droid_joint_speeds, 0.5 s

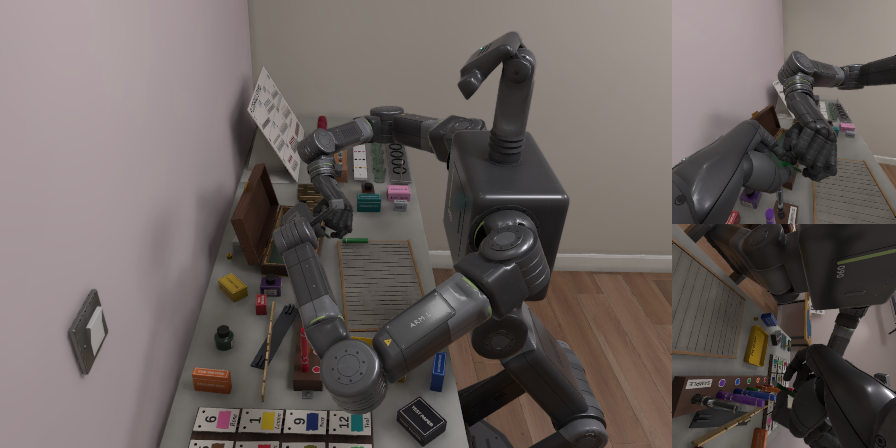R joints 66 58 -65 118 123 -66 -110, 347 -102 205, 33 55 -77, -83 55 4, 7, tips 17 31 107, 18 63 108, 7 44 72, -10 40 62, -22 39 57. L joints 65 31 -67 109 97 -44 13, 361 -90 233, -41 -53 -74, -52 80 -29, 0, tips 15 -38 124, 16 -55 126, 6 -45 63, -10 -43 56, -22 -41 51. Torso joints 313. Base. Camera 310 999 980, 1 -83 -56, -100 -2 2

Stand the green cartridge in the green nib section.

[0.03, 0.09, 0.07, 0.06, 0.09, -0.06, 0.02, 0.92, 0.000, 0.000, 0.000, 0.000, 0.000, 0.000, 0.000, 0.000, 0.000, 0.000, 0.002, 0.002, -0.001, 0.001, 0.003, 0.00, 0.00, 0.00, 0.00, 0.00, 0.00, 0.00, 1.00, 0.000, 0.000, 0.000, 0.000, 0.000, 0.000, 0.000, 0.000, 0.000, 0.000, 0.000, 0.000, 0.000, 0.000, 0.000, 0.000, 0.000, 0.000, 0.000]
